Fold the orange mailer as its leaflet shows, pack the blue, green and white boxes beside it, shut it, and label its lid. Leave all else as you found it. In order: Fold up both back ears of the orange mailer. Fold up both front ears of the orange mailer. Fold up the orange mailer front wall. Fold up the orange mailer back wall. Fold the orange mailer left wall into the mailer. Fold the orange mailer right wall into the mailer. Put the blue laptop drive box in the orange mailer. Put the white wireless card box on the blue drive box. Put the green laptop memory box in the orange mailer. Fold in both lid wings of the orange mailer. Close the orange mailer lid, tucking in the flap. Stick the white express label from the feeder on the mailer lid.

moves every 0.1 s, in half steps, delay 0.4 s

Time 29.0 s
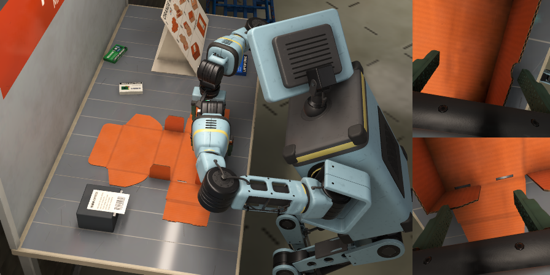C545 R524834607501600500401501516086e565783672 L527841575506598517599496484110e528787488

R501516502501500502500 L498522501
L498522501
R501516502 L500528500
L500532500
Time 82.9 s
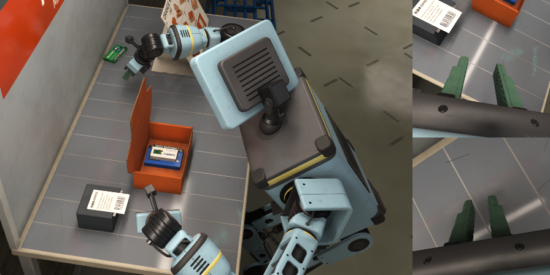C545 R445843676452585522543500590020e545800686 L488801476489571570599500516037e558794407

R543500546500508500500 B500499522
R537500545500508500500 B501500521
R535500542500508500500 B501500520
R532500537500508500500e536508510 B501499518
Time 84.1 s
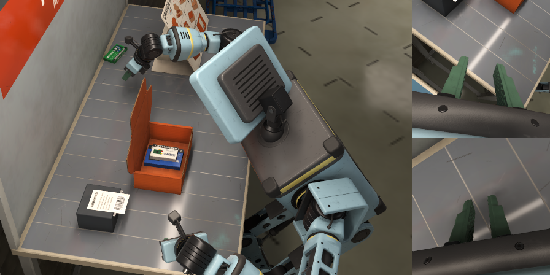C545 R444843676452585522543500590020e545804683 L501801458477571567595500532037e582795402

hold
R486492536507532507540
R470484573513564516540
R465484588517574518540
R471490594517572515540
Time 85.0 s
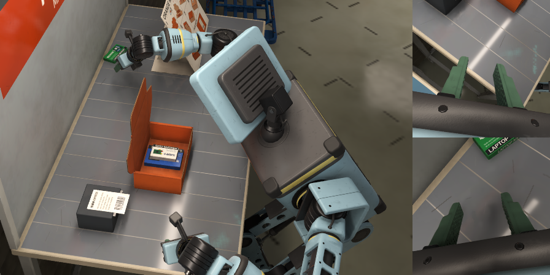C545 R438840694462575554581499559068e534802680 L501801458477571567595500532037e582795402

R491512580511542502500
R491512573508538502500e433496458
R496508544506524501500
R498498516
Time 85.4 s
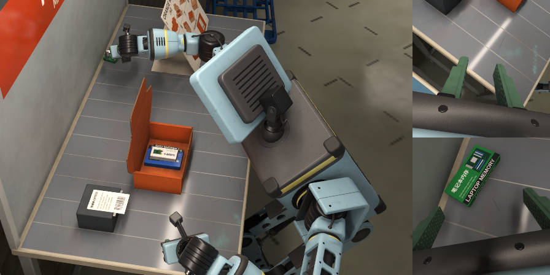C545 R436842713482569570597500525110e523802674 L501801458477571567595500532037e582795402

hold
hold
R497506517501502502500
R492512532503502501500
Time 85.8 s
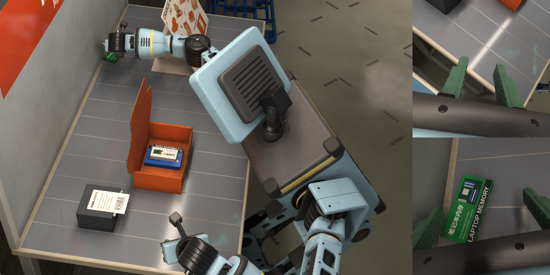C545 R435844723495566575600500507110e513801668 L501801458477571567595500532037e582795402

R494516531503502501500
R495518521503502501500
R498522511
R498524504
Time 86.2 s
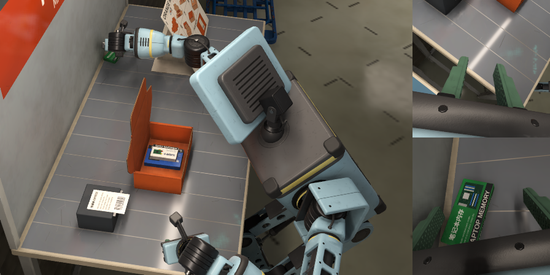C545 R434845727496565576600500506110e511802667 L501801458477571567595500532037e582795402

R501516502
hold
hold
hold
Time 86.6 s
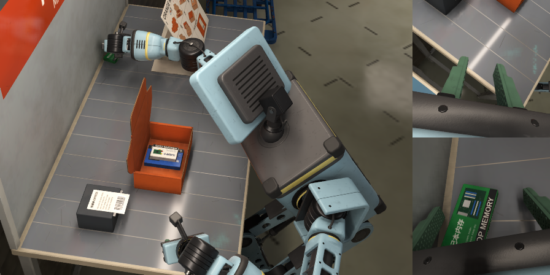C545 R433849729496564577600500505110e508804664 L501801458477571567595500532037e582795402

R508500497497506499460
R516500492494510499460
R518500488493512500460
R519502489493512500469
R521502491493512500500
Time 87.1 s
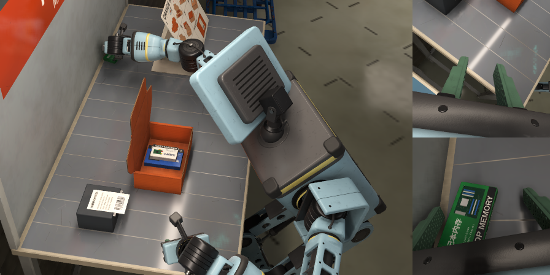C545 R434850729497564577600500504110e508804664 L501801458477571567595500532037e582795402

R518502491494512499500
R510500493
hold
hold
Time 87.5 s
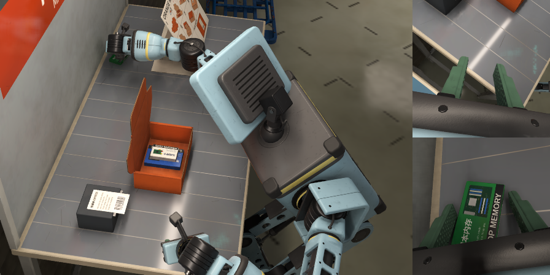C545 R438850727503568573600500495063e510803665 L501801458477571567595500532037e582795402

hold
R514502496498520501500
R525502491498536501500
R516500492500526500500
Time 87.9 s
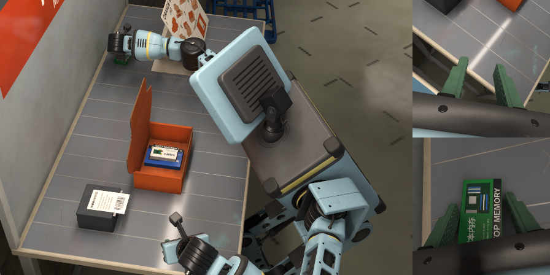C545 R440850726507569572600500491063e510803665 L501801458477571567595500532037e582795402

R506500498
hold
hold
R500500500
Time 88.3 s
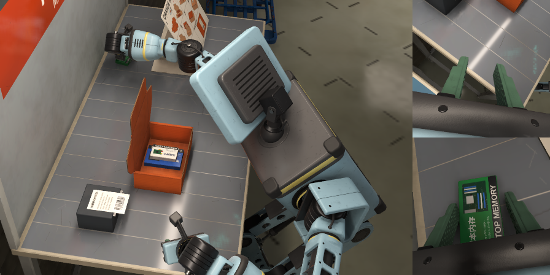C545 R443850725519570569597500474063e505804662 L501801458477571567595500532037e582795402

R500500500500500500489
hold
hold
hold
R498484494500496500500
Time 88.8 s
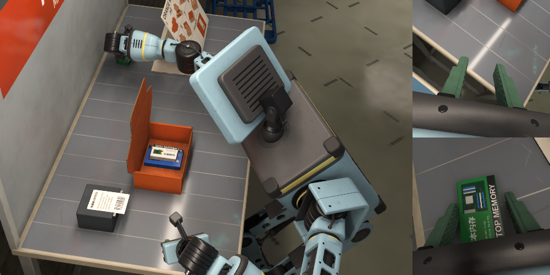C545 R443850725519570569597500474062e505804662 L501801458477571567595500532037e582795402

R496456483500488500500
R495448467500478500500
R494462448500470500500
R492476438502464499500
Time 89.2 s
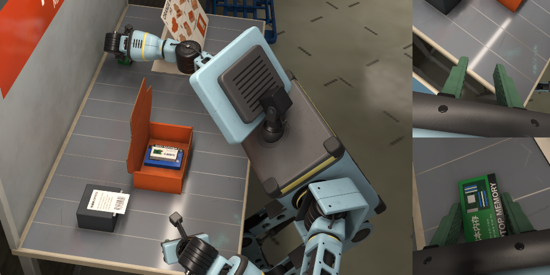C545 R443849724518570569597500475054e506803662 L501801458477571567595500532037e582795402

R494480430502458499500
R496478416500450500500
R503476404497442499500
R516474395495434496500
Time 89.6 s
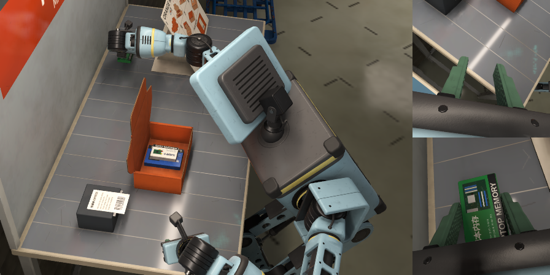C545 R441841714503569572600500496054e517801671 L501801458477571567595500532037e582795402

R534476393496430493500
R552478395493430490500e584516528 Le501500502
R565480399492430488500e585522523 Le501500502
R572480403491430487500e584522518
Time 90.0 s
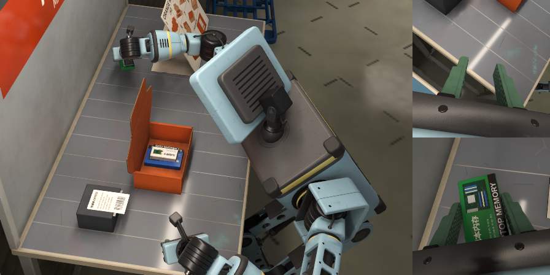C545 R442835694473571566592499539054e531802679 L501801458477571567595500532037e582795402

R577480403491430487500e581524513
R581480402491430487500e569524506
R581480402491428487500e559526502
R581480402491428487500e548524499
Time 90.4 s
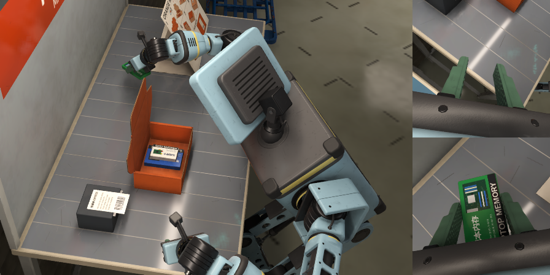C545 R456830671450576541560496580054e550805684 L501801458477571567595500532037e582795402

R573482415492438488500e532516498
R543490452494464492500
R513498484
hold
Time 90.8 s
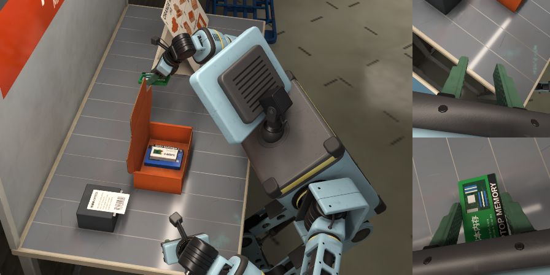C545 R474825650444583508511498599054e563811685 L501801458477571567595500532037e582795402

hold
B499500498
B495500490
B488501475
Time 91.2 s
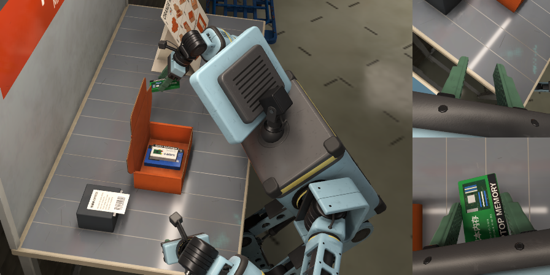C545 R479824644447585497495500600054e565812685 L501801458477571567595500532037e582795402

B481502460
B475503447
B471503438
R500498500 B468504432
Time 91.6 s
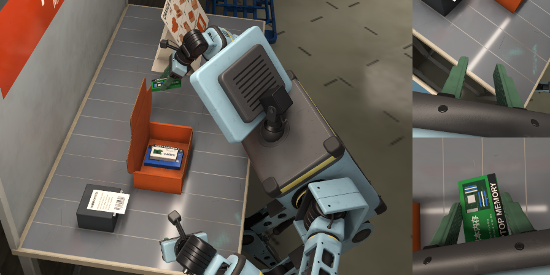C545 R485824648447585499499500600054e572812686 L500801462480571568596500529037e579795404

B467504430
B468504432
B471503438
B475503446
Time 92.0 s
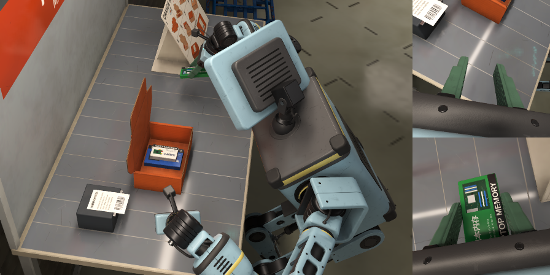C545 R522824674448585510519500598054e610812692 L499801488494571570600500508037e565795413

B480502458
B487501472
B494500487
hold
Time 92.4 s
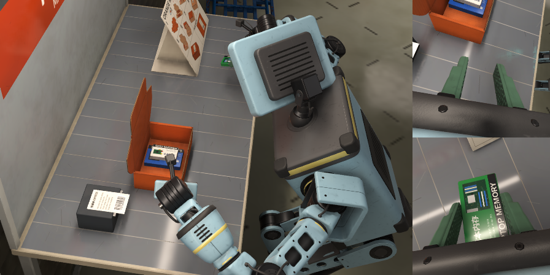C545 R555824688450585518535500594054e650812691 L501801509506571570600500492037e553795425

hold
hold
hold
hold
